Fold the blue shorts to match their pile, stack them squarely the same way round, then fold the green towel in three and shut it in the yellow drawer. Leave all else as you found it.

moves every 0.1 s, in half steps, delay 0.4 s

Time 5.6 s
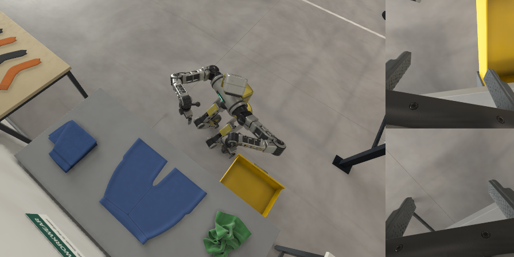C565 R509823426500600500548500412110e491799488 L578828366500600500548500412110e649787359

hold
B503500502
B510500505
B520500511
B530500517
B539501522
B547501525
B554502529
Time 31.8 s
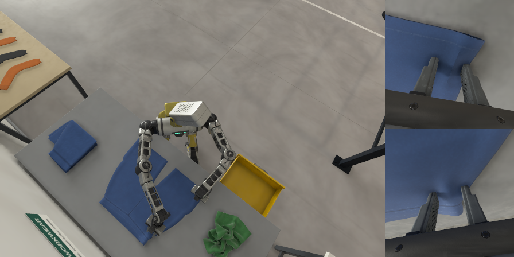C565 R459853240467585459578500437026e448807328 L533854294500600500578500437026e578811349

R498508498502500500493 L500508500502500498492
R500508498502500500495
L500508500500500500500
R498508500
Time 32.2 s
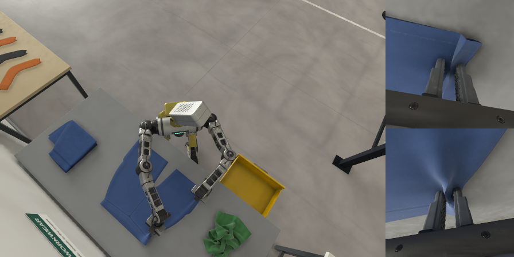C565 R459853239467585458578500437010e448806328 L533854294500600499578500437009e578811349

hold
hold
hold
hold
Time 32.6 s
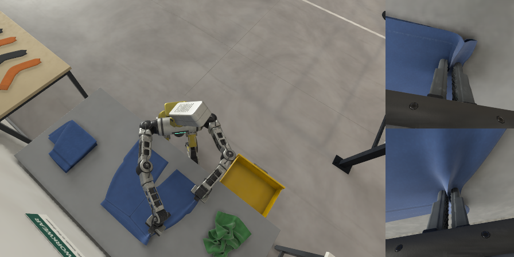C565 R459853239467585459578500438006e448807328 L533854294500600499578500437009e579811349

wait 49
L500506500
R498502500500500500500 L498496502
R496494504 L491484505500500502500
R491484505498500502500 L485468510498500504495
R489474509 L482456516496500504500
R486470513498500502500 L478450518496500504500
R484468512498500502500 L476450519496500504500
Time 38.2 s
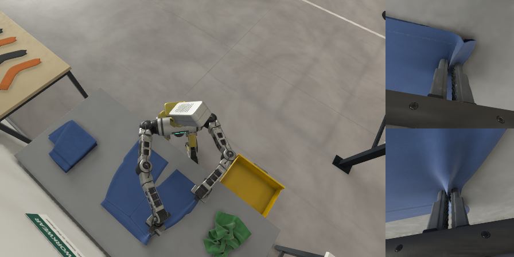C565 R459853239467585458578500438006e447806328 L533854294500600500578500438007e578811349

R482468514496500502500 L471448521496500504500
R482468516496498500500 L471448523496500504500
R480468516494496499500 L471448523494500503500e497470508
R480468516494496499500 L471450523494500503500e495468507
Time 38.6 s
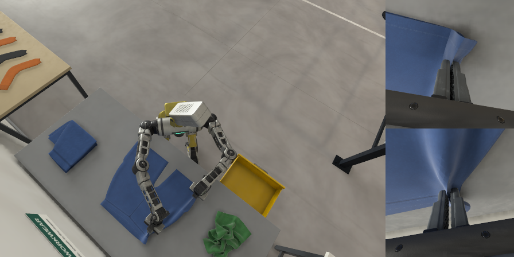C565 R456847242466583457578500438006e441800329 L528843298496600496578500437003e579806350

R480468518494496499500 L469450525496500504500
R478468518494498497500 L467450524495500506500
R476468517494498497500e461474522 L469450525495500506500
R476470519494496499500e461474524 L467452526496500504500e487464511
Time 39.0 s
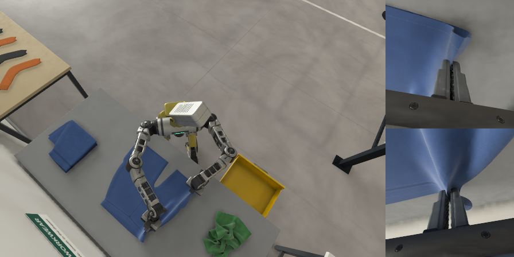C565 R452839246467581452580497440006e431794333 L522831303494599491578499438003e577800352

R473472521494496499500 L465456528496500504500e486456515
R471474523494496497500 L463458528496500504500e484464512
R469474523492496497500 L460462530495500506500e485474508
R469478525492496499500 L458466531495500506500
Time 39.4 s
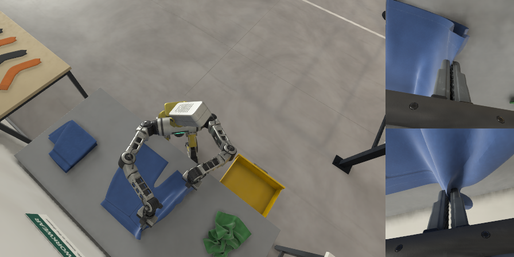C565 R448833249469580448581493442006e422789337 L515821308491599488578500437003e575794353

R467480526494494497500 L458468533494500503500
R465482526494494495500 L456470535496500504500
R463482528493494495500 L454474535496500504500
R465484528492494497500 L454476535495500506500
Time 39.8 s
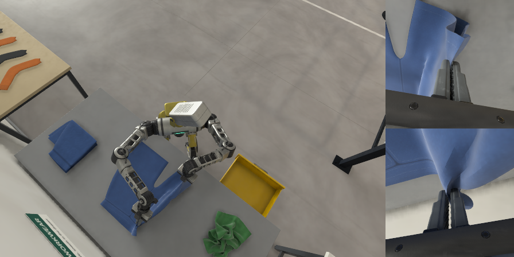C565 R441827255472577442583489445005e411786344 L506812315487598484578500438003e571787355

R462486530492494497500 L452478537495500506500
R460490530494494495500 L452480535496500504500
R463492528494494495500 L456486533496500504500
R467494526494494497500 L460490532496500504500
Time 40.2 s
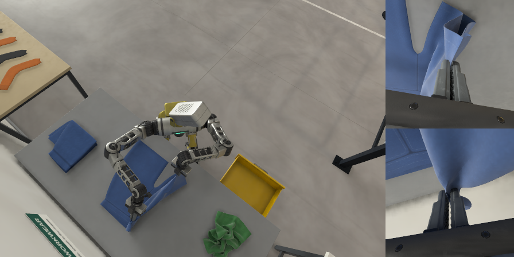C565 R434824260477575438585484450005e399787351 L497806322485597481578500438003e566783356

R475496521496496500490e470512531 L469494525
R480498516496498498500e481508522 L476498519498502502500
R489500507 L487500509e495492506
L496500504
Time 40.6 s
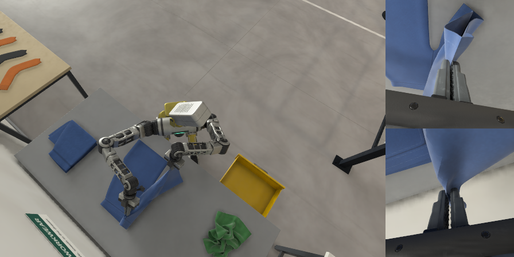C565 R426821267483572433587479455004e389792360 L487803330482596477578500438003e560779358

hold
hold
hold
hold
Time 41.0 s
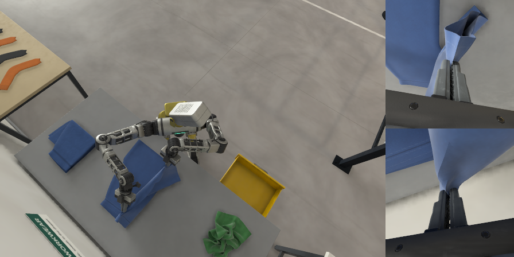C565 R422821269485571431587477457004e386793363 L483802333481595476578500437003e558778359

hold
hold
hold
hold
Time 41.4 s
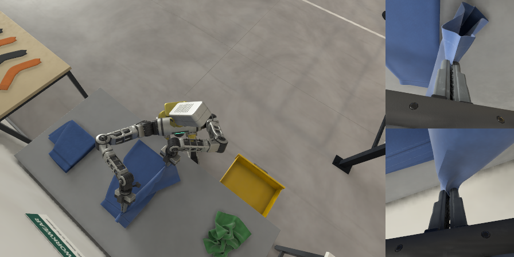C565 R422821269485571431587477457004e386793363 L483802333481595476578500437003e559778358

hold
hold
hold
hold
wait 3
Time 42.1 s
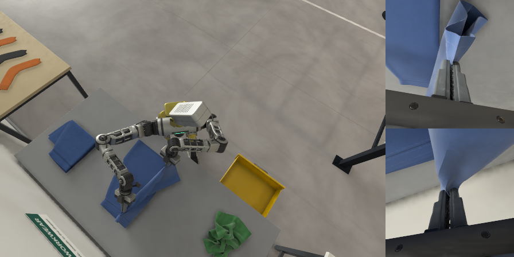C565 R422821269485571431587477457004e386793363 L483802333481595476578500437003e559778358

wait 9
R502500500 L502498500500498500500
R504500498 B500500498
B500500496
R504500498500498500500 L502500498 B500500495
R506500497 L504500498 B500500495
R511498495500498500500 L506500499500498500500 B500500493
R513498493500498500500 L508500499500496500500 B500500492
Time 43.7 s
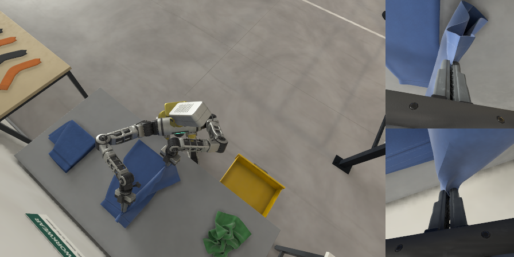C565 R422821270484571431587477456004e386793363 L483802333481595476578500437003e558778358

R513500493500496500500 L508500499 B500500491
R517500492 L510500499500498500500 B500500490
R519500490500496500500 L512500499500496500500 B500500488
R521500488 L512500499500496500500 B500500487
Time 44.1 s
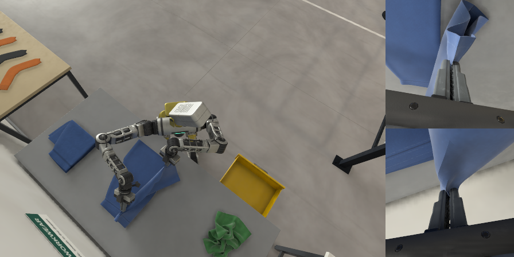C565 R421821270484571431587477456004e386792364 L482802333481595476578500437003e558778357

R523500489500496500500 L514500498500496500500 B500500486
R526500487500494500500 L517500496500494500500 B500500485
R530498485498494500500 L516500498500494500500 B500500484
R532500486498494500500 L518500498500494500500 B500500484
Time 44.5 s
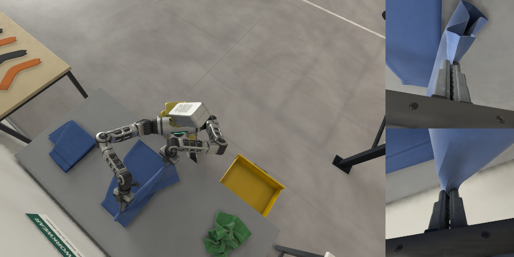C565 R420821271483571432586477455004e386791366 L481802333481595477577500436003e558778355

R534500484500494500500 L521500496500494500500 B500500483
R534500482500494500500 L521498496500494500500 B500500482
R536500482500492500500e522488482 L520500498500494500500 B500500480
R538500482500492500500 L523500497500492500500 B500500480
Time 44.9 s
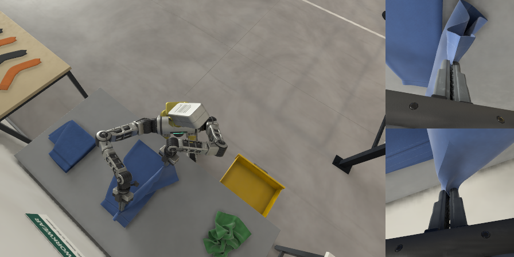C565 R419821271483571431586477455004e387790368 L481802334481595477577500436003e558778352

R540498480500492500500 L525500497500492500500 B500500479
R543500479500492500500 L525498497500492500500 B500500479
R543498479498492500500 L525498497500492500500 B500500478
R545500477498492500500 L527500495500492500500 B500500478
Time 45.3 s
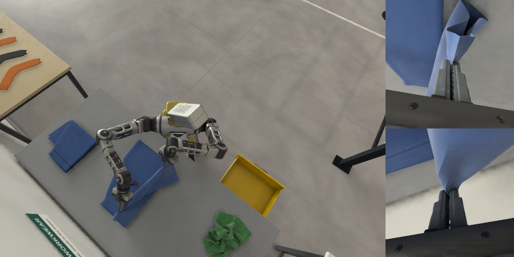C565 R418821272483571432586477454004e388787370 L480802334480595477576500435003e557779349

R547500477500490500500 L529500495500492500500 B500500477
R549500477500490500500e529490475 L529500495500490500500 B500500476
R547498475500492500500 L527500497500490500500 B500500476
R549498475500490500500 L529500495500490500500 B500500476
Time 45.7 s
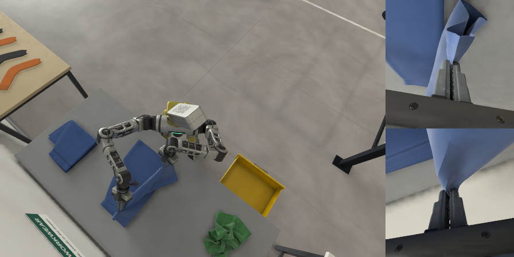C565 R417821272482571431586477454004e390787371 L480802334480595477576500435003e557779345

R551502476500490500500 L531500495500490498500 B500500476
R551500476498490500500 L531500495500490498500e527496507 B500500476
R551498474498490500500 L531500495500490500500 B500500475
R551500474500490500500 L531498495500490500500 B500500475
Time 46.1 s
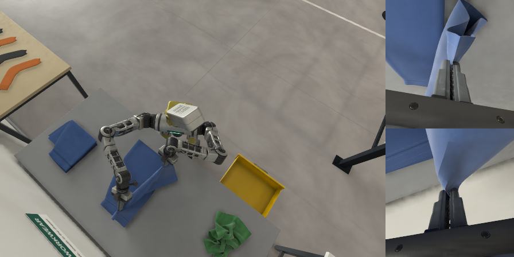C565 R417821272482571432586477454004e392785373 L480802334480595477576500435003e556780340

R551500474500490500500 L529498495500490500500 B500500475
R553500474500490500500e533496474 L529500495500492500500 B500500476
R553500474500490500500 L531500495500490500500 B500500476
R553498474500490500500 L533500496500490500500 B500500476
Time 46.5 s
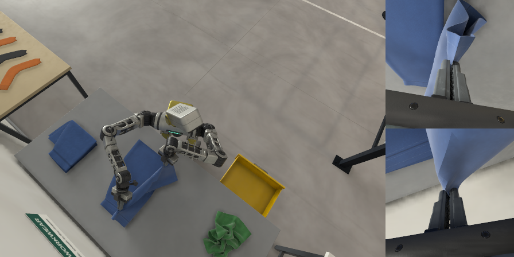C565 R417821272482571432586477454004e395786375 L480802334480595477576500435003e556779337

R549500475500490500500 L531500495500490500500 B500500476
R551500476498490500500 L531500495500490500500 B500500476
R551500474498490500500 L529498495500490500500 B500500476
R549500473500490500500e535500476 L529498495500490500500 B500500477
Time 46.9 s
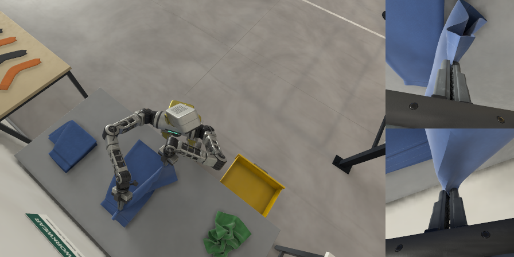C565 R417821272482571432586477454004e398786376 L480802334480595477576500435003e555780333

R549500475500492500500 L529500495500492500500 B500500478
R549498475498492502500 L531500495500492500500 B500500478
R549500477500490500500 L529500495500490500500 B500500479
R545500477500490500500 L527500495500490500500 B500500479
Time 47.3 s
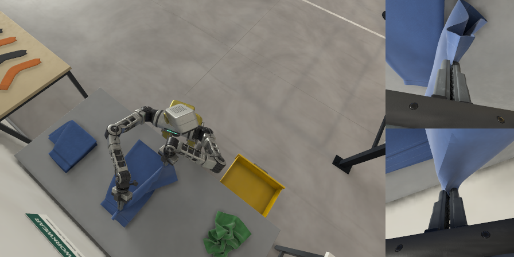C565 R417821272483571432586477454004e402787377 L480802334480595477576500435003e553781329

R545500477500492500500 L527500495500492498500 B500500480
R545500479500492500500 L527500497500492498500 B500500481
R543500479500492500500 L525500497500492500500 B500500482
R541500478498492500500 L523500497500492500500 B500500482
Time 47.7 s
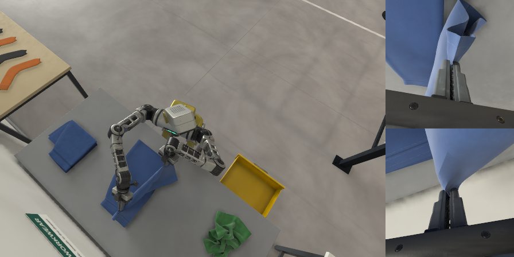C565 R418821272482571432586477454004e405788378 L480802333480595477576500435003e553782325

R538500480498492500500 L523500497500492500500 B500500483
R538498482500494500500 L523498497500492500500 B500500484
R536500482500494500500e532500484 L523498497500494500500 B500500486
R534500484500494500500 L521500496500494500500 B500500487
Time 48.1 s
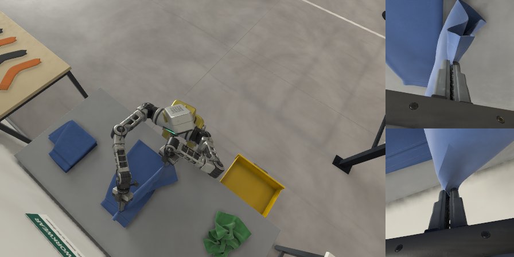C565 R419821271483571431586477455004e409790378 L481802333481595477577500436003e551782322

R532498486500494500500 L518500498500494500500 B500500487
R528500487500494500500 L516500498500494500500 B500500488
R526500487500494500500 L514500498500496500500e515496506 B500500490
R526500487500496500500 L514500498500496500500 B500500491
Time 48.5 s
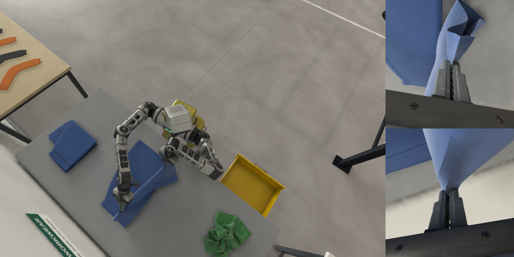C565 R420821271483571431586477455004e413791378 L481802333481595477577500436003e550783320

R523500489500496500500 L514500498500496500500 B500500492
R519500490498496500500 L512500499500496500500 B500500493
R517500492498496500500 L510498499500496500500 B500500494
R517500492 L508498499 B500500495
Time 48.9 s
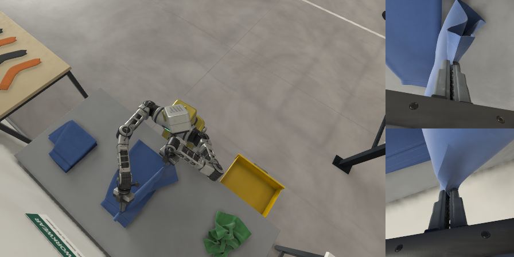C565 R421821270484571432587477456004e417793378 L482802333481595477577500437003e551783319

R513500493500498500500 L508500499500498500500 B500500497
R509500495 L506500499 B500500498
R508498497500498500500 L504500500500498500500
R508500497 L504500500
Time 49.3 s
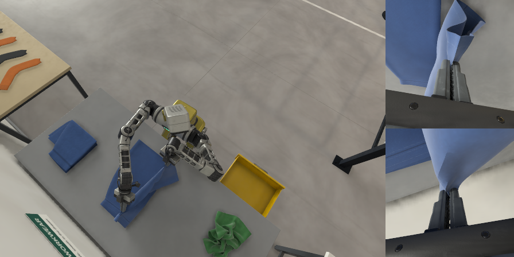C565 R422821270484571431587477457004e419794378 L482802333481595477578500437003e550784318

hold
R502500498 L502500498
hold
hold
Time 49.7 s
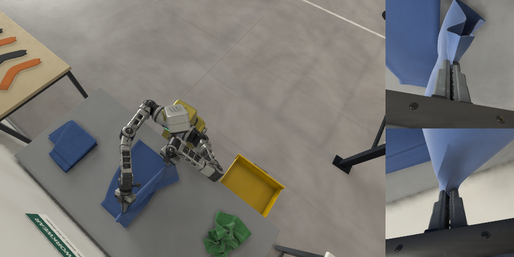C565 R423821269485571431587477457004e420794377 L483802333481595477578500438003e551784318

hold
hold
hold
hold
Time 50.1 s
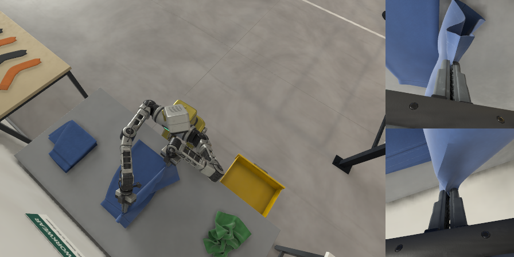C565 R424821269485571431587477457004e421795377 L484802333481595477578500438003e551784318

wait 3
R496500504 L491500507
R491500507500500498500 L482502514502500498500e487484507
R487502511500498498500 L475504523502500496500e484472514
R484502514500498498500 L469504527504500496500e482468518
R480504516500498496500 L462506532e474468519
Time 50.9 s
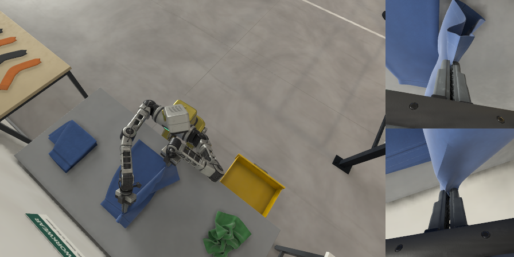C565 R423821269485571431587477457004e420794377 L483802333481595477578501438003e551784318

R478506518500498496500 L460510534504500496500e464474514
R478510518500498496500 L460514536504500496500e457480507
R478508516500498496500 L458516533506500497500e455486505
R480510516500498496500 L458518533506500497500
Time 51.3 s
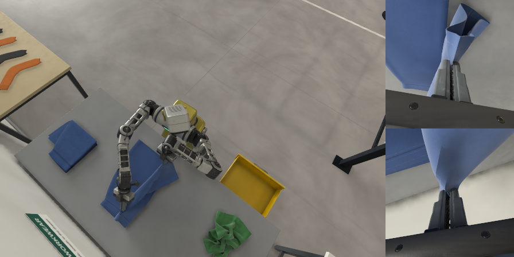C565 R420821272487571431587475458004e414794380 L476803339483596479578500438003e546777322

R480512516500498496500 L460518534504500496500
R480512516500498496500 L460518534504500496500
R480512516 L460522532504500496500
R480514516500498498500 L462524532504502496500
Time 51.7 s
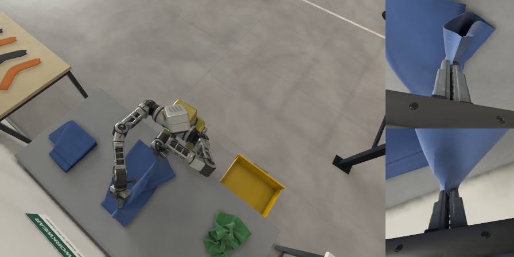C565 R415824276490572431587473459004e407793384 L467807347487598483578500438003e536774324

R480516516500498496500 L462524532505500494500
R480516514500498496500 L464528530505500494500
R482518514502498496500 L467532526505500494500
R484520512502498496500 L467534524503500494500
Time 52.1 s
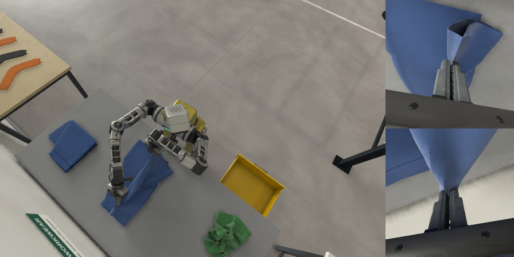C565 R411826279493572431587471461004e401795388 L458812354490598486578499438003e525773325

R483522512500498496500 L467536526503500494500e458502515
R483522512500498496500 L469538527503500494500
R484522512 L471538523504500496500
R487524511500498496500 L471540523505500494500
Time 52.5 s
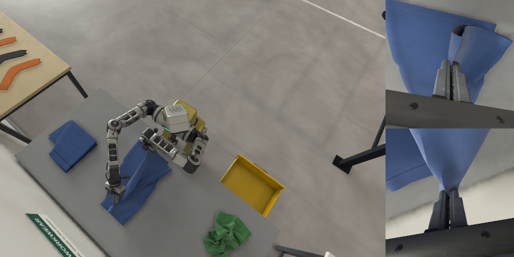C565 R407830282496573432587469461004e396797391 L451818360495599489578497438003e514774328

R487526511e484508512 L471540523503500494500
R485524510 L471542521503500494500
R485522510500500498500 L471542521502500496500
R485526510502500498500 L472542519502500496500
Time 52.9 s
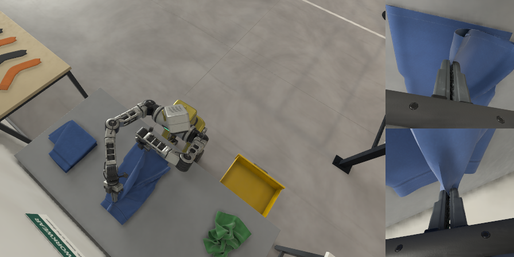C565 R403836285499573432587467463004e392800393 L444827365499600492578496438003e505776330

R485526510 L474542519503500494500e461528510
R489526509 L476542517e463528508
R489524507502500498500 L478538514500500496500
R491518505 L485530510
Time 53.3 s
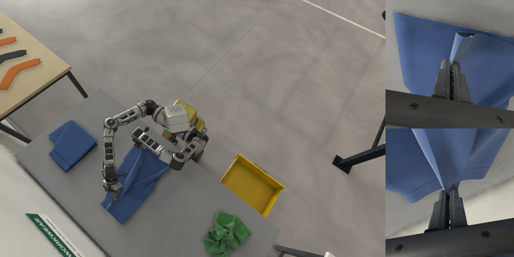C565 R400841287500574432586466463004e389802396 L438836370503600493578494438003e496780333

R494512503 L489522507500500498500
R498506502 L495510506
L498504502
L500500500
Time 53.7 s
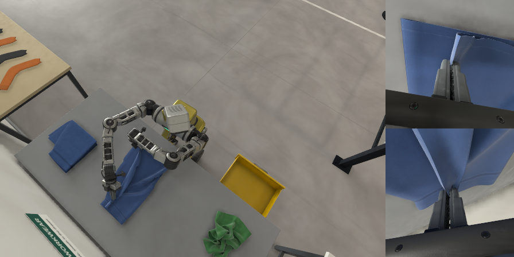C565 R398846289501574433586465462004e387804397 L433845373506600494578491438003e489785335

hold
R500500500
R496504504 L498504504500500498500
R491508507 L493510507498500496500
R489512509 L489514509495500493500
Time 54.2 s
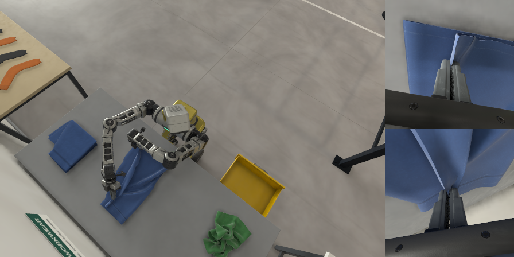C565 R397847289501574433586466462004e387804397 L432846373507600494578491438003e488786336

R489512507 L489514509495498493500
R489512507 L489514511497498494500
R489510507 L491514509497500494500
R491506505 L493508505
L498502502
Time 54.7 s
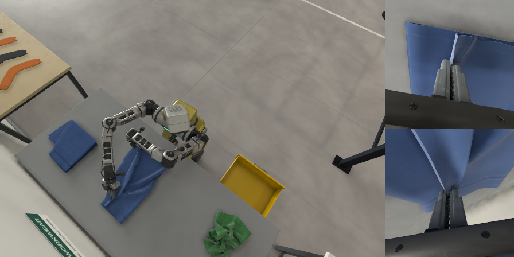C565 R396849291501574433586465462004e385806399 L431848375510599492577487438003e484787339

hold
hold
hold
R500500500498500500532 L500500502500500500533
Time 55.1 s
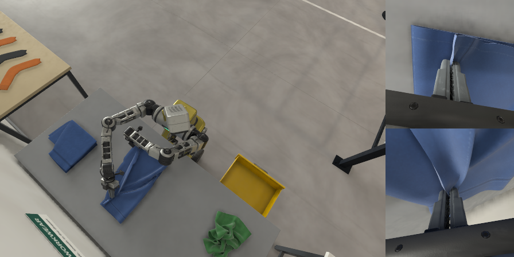C565 R394850292501574433586465462004e384806400 L429851376514599490577483439003e481788342

hold
R500502500500500500500
R500502500
hold
hold
